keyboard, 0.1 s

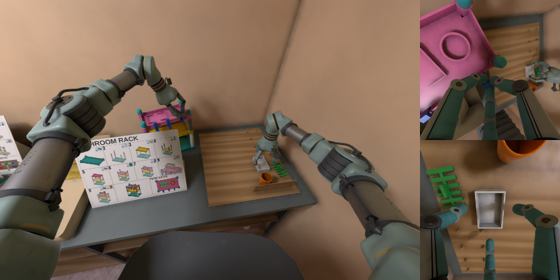R 278 608 504, 0 100 0, -93 0 37, 91, tips 0 -54 146, 46 27 147, -46 27 147. L -142 390 602, 37 91 20, 80 -42 42, 7, tips 0 8 146, 12 -7 147, -11 -6 147. Base. Head 2 43. Camera 673, 0 69 73, 100 0 0

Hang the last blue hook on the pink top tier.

L> x7
